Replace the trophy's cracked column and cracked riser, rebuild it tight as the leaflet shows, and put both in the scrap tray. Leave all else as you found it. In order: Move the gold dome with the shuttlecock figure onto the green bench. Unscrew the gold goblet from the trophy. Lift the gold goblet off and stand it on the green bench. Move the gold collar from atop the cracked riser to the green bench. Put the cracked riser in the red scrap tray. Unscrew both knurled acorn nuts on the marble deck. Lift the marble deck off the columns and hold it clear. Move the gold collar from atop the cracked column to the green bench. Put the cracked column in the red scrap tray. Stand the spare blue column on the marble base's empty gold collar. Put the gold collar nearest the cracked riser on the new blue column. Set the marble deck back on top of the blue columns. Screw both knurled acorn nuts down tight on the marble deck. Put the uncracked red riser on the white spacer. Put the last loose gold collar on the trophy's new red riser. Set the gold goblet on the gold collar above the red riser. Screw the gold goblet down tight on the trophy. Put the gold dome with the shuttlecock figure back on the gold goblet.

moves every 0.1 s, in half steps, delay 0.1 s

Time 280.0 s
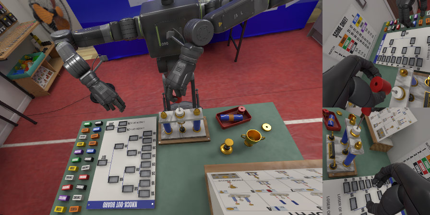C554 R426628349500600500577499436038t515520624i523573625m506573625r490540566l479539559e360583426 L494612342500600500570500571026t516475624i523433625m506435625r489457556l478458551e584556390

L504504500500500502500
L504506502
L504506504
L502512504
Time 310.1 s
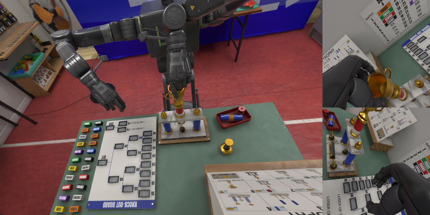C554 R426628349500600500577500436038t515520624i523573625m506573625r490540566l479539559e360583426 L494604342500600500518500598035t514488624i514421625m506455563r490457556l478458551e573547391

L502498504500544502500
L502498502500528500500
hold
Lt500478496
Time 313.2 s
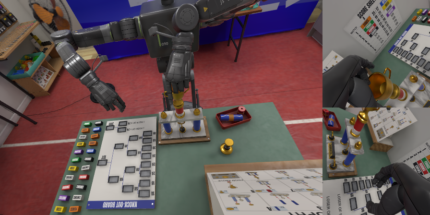C554 R426628349500600500577500436038t515520624i523573625m506573625r490540566l479539559e360583426 L494605342500600500534500594072t515512623i515394624m506456574r490460566l478461559e578550391

L504488504513500494500
L499488506517500494500
L493490509517500494500
L491492513
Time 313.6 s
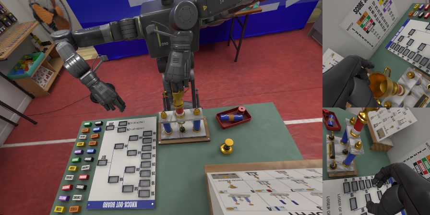C554 R426628349500600500577500436038t515520624i523573625m506573625r490540566l479539559e360583426 L493602344504599513533487593072t515512623i515394624m506456574r490460566l478461559e574550389

L488496517504500498500e484488504
L487496526
L485496530
L484498540
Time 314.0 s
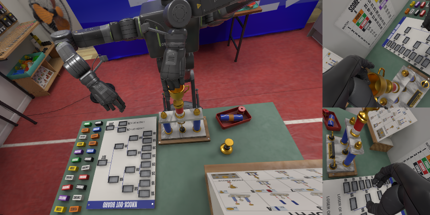C554 R426628349500600500577500436038t515520624i523573625m506573625r490540566l479539559e360584426 L490602348505599513533486593072t515512623i515394624m506456574r490460566l478461559e572548390

L487498548
L498498551
L508498551
L519498546
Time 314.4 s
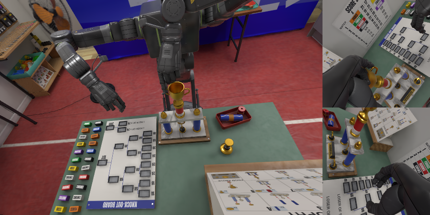C554 R426628349500600500577500436038t515520624i523573625m506573625r490540566l479539559e361584426 L489602359505599513533486593073t515512623i515393623m506456574r490460566l478461559e573545392

L529498541i500502501e528490519
L540498532e537494522
L547498521i500503501e542502519
L551498508e544510517
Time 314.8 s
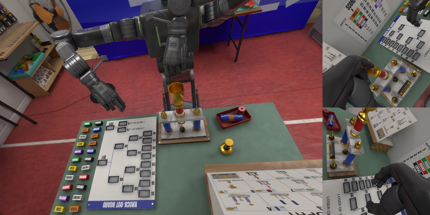C554 R426628349500600500577499436038t515520624i523573625m506573625r490540566l479539559e361584426 L497602364505599513533486593072t515512623i517395624m506456574r490460566l478461559e580545396

L552498496e542512515
L548500483i498500500
L543500473
L534500464
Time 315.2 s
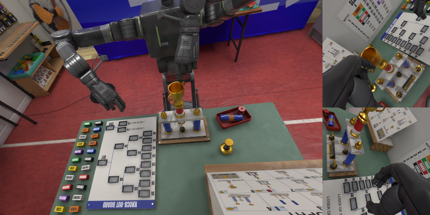C554 R426628350500600500577499436038t515520624i523573625m506573625r490540566l479539559e360584426 L505602361505599513534486593070t515512623i516397625m506456574r490460566l478461559e589548399

L525498457i498497499
L513498454
L501498454i498497499
L487498459
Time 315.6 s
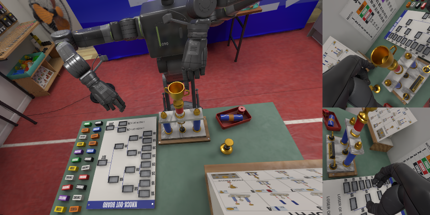C554 R426628349500600500577500436038t515520624i523573625m506573625r490540566l479539559e360584426 L508602352505599514533485593070t515512623i515397625m506456574r490460566l478461559e589551396

L476498464i499496498e468496481
L467498472i500495498e462492482
L460498480
L455498491i500494498
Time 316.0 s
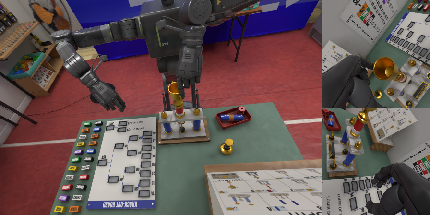C554 R426628349500600500577500436038t515520624i523573625m506573625r490540566l479539559e360584426 L501602345505599514533485593072t515512623i514394623m506456574r490460566l478461559e581550392

L454498503i501497499
L456498517i502498499
L459498529i502500500
L470498540
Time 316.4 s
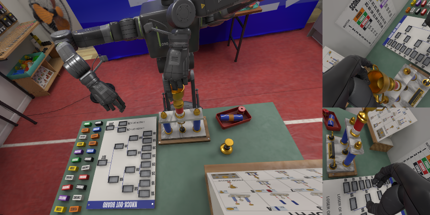C554 R426628349500600500577500436038t515520624i523573625m506573625r490540566l479539559e360584426 L491602347505599514533486593073t515512623i514391622m506456574r490460566l478461559e573549390

L479498545i502503501e487482509
L491498547i502505502e495482513
L501498548i501507502e506486513
L515498547i501508503e518490514
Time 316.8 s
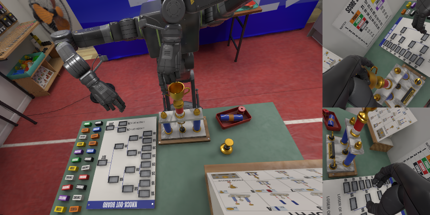C554 R426628349500600500577500436038t515520624i523573625m506573625r490540566l479539559e360584426 L488602357505599513533486593072t515512623i516394623m506456574r490460566l478461559e572545392

L527498543i500508503
L536498536i500508502
L543500527i500508502
L550498515
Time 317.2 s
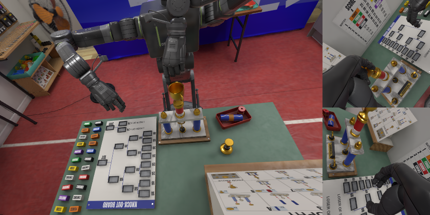C554 R426628349500600500577500436038t515520624i523573625m506573625r490540566l479539559e361583426 L495603364505599513533486593068t515512623i516402626m506456574r490460566l478461559e579545396

L551498502i499504501
L549498489i499504501
L546500479e534512512
L539500470i499502500
